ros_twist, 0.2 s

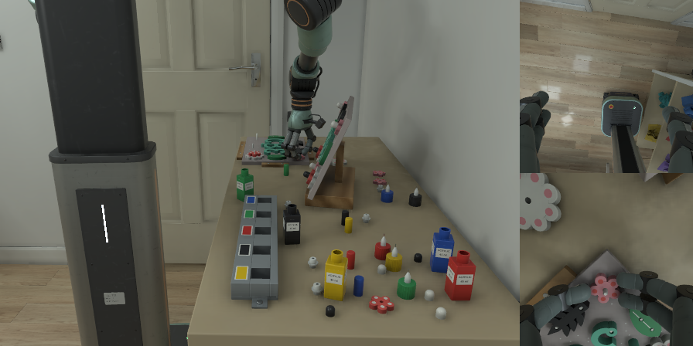R 216 -471 17, 2 1 -100, -72 70 -1, 26, tips 0 -25 130, 12 18 131, -12 19 131. L 579 187 287, 0 0 -100, 0 -100 0, 126, tips 0 75 145, 12 -74 147, -12 -74 147. Base. Camera -1062 -294 420, 94 -4 -33, -5 -100 0

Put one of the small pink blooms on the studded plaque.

right_twist: {linear: {x: 0.000, y: 0.000, z: 0.003}, angular: {x: 0.00, y: 0.00, z: 0.00}}
right_gripper: {position: 0.028}
right_thumb: {thumb_x: 0.000, thumb_y: -0.025, thumb_z: 0.005}
right_index: {index_x: 0.000, index_y: 0.020, index_z: 0.000}
right_middle: {middle_x: 0.000, middle_y: 0.025, middle_z: 0.005}
left_twist: {linear: {x: 0.000, y: 0.000, z: 0.000}, angular: {x: 0.00, y: 0.00, z: 0.00}}
left_gripper: {position: 0.126}
left_thumb: {thumb_x: 0.000, thumb_y: 0.000, thumb_z: 0.000}
left_index: {index_x: 0.000, index_y: 0.000, index_z: 0.000}
left_middle: {middle_x: 0.000, middle_y: 0.000, middle_z: 0.000}
cmd_vel: {linear: {x: 0.000, y: 0.000}, angular: {z: 0.00}}
